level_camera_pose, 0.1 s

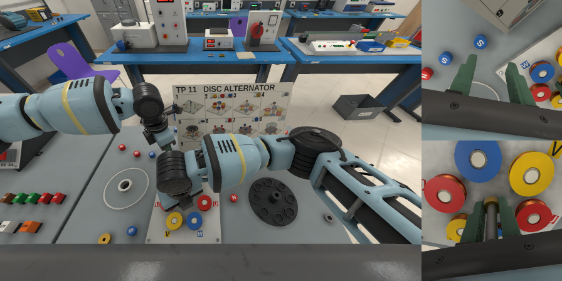R -81 488 147, 0 100 0, 87 0 50, 20. L -158 420 308, 0 100 0, 61 0 -79, 42. Base. Head 0 50. Camera 517, 0 77 64, 100 0 0
R480622287500600500587500550020 L460605327500600500561500421042 B500500500 E500500

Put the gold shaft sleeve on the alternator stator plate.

R480622287500600500587500550035
